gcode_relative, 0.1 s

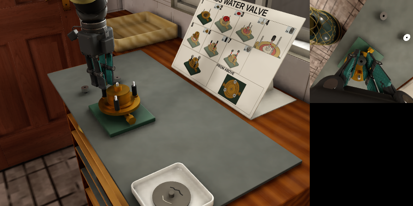R 679 45 999, 0 0 -100, 100 3 0, 20. Camera 197 -589 1405, 63 57 -53, 65 -76 -5

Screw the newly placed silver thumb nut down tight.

G91 G1 X0.0 Y0.0 Z0.0 A0.0 B0.0 C0.0 S35.0
